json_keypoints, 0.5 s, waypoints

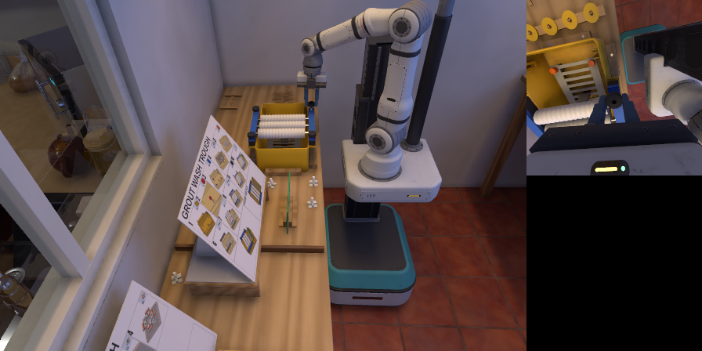R -116 -263 181, 13 -2 -99, 11 99 0, 27. Base. Camera 1164 -298 964, -73 -11 -67, -8 99 -8
{"arm": {"points": [-130.6, -261.3, 300.4, -118.0, -286.8, 181.4, -113.0, -239.7, 181.3]}, "base": [0.0, 0.0, 0.000]}

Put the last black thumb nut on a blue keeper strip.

{"arm": {"points": [-127.8, -256.3, 291.8, -119.6, -271.8, 172.6, -110.4, -254.0, 172.6]}, "base": [-0.2, 0.0, 0.000]}
